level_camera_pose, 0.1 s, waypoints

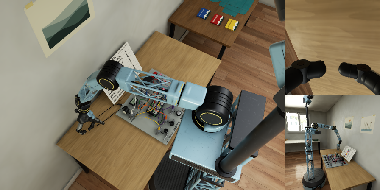R -386 1568 666, -3 91 -42, 64 34 69, 19, tips 0 -22 158, 30 125 157, 0 20 160, -30 125 157. Base. Camera 1657, 0 85 53, 100 0 0
R404892417497591458564534569019t500500500i500500500m500500500r500500500 B500500500

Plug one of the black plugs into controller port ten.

R403901416496591458564535568019t500501501m500501500
